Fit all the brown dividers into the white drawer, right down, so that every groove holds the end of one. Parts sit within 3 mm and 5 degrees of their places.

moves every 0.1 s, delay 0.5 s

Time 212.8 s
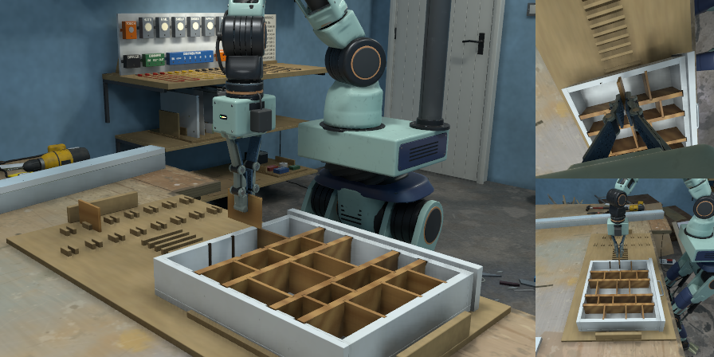C516 R490586519499600501570499571004e498461587

hold
hold
R499508500
R499515501
R500516501
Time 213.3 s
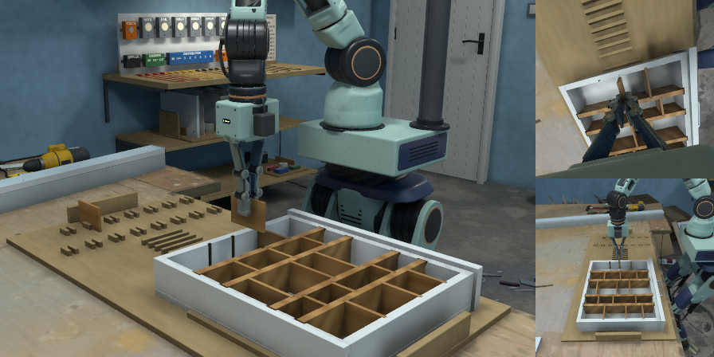C516 R491587518500600501570499572004e497462586

R500511500499500501500
R500507500
R500505500
hold
R501501500
hold
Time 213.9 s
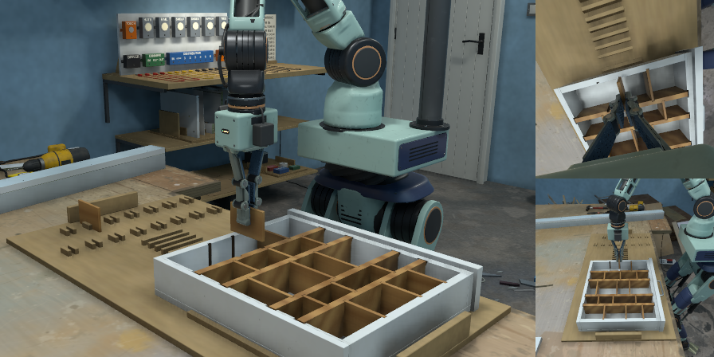C516 R490593519500600501570499572004e496464584

R499501499
R499501500
R500500501
R500500501
R499501499
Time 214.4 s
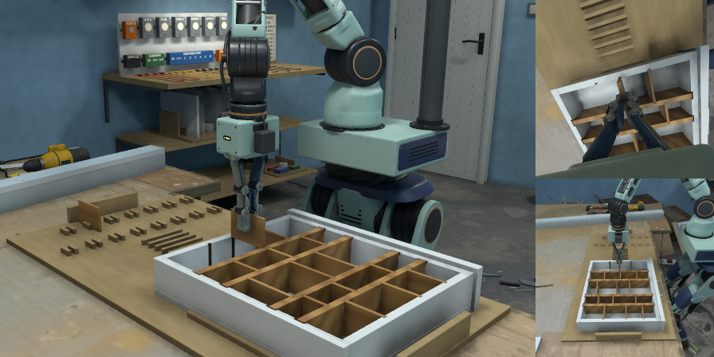C516 R491595519499600500570501571004e496465583

hold
R500501500
R500500500500500500500
hold
R500500500
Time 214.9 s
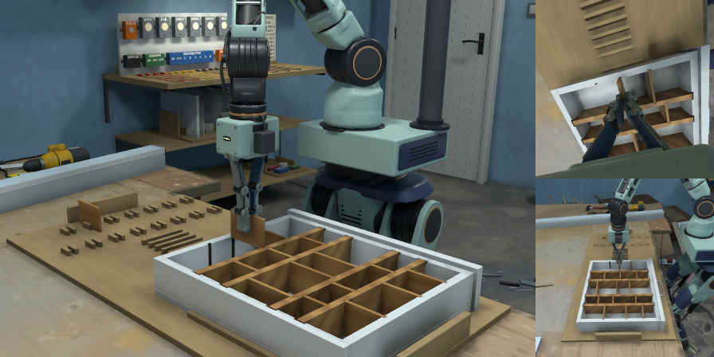C516 R490595519499600500570500572004e495465583

hold
R500501500
R500505500
R500510500
R500515500
R500519500
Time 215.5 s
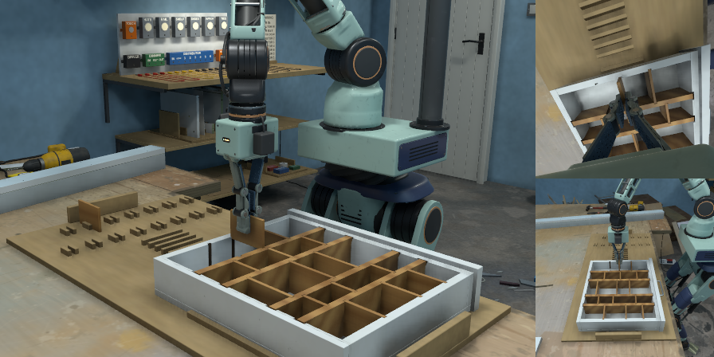C516 R490595519499600500570500571004e495465582

R500520500
R500518500
R500513500
R500509500
R500505500
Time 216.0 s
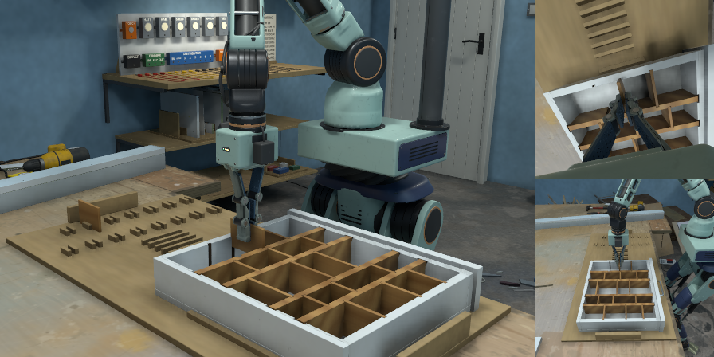C516 R490601519500600501570500571004e493468579

R500503500
R500503500
hold
hold
R500500500
